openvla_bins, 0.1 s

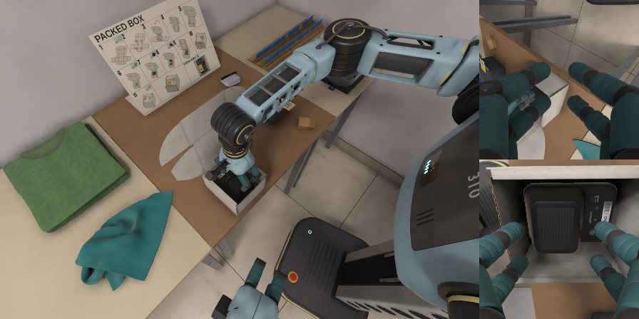R -4 42 610, 3 50 87, -72 -59 37, 63, tips 19 -40 131, 19 39 131, -19 40 131, -19 -40 131. L 46 218 396, 33 -9 94, -36 91 21, 15, tips 19 16 131, 19 -15 131, -19 -16 131, -19 16 131. Base. Camera 654, -2 -51 -86

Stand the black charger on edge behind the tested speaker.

131 120 117 128 134 140 224 128 122 128 128 135 128 128 135 128 128 121 128 128 128 128 128 128 128 35 128 128 128 128 128 128 128 128 128 128 128 128 128 128 128
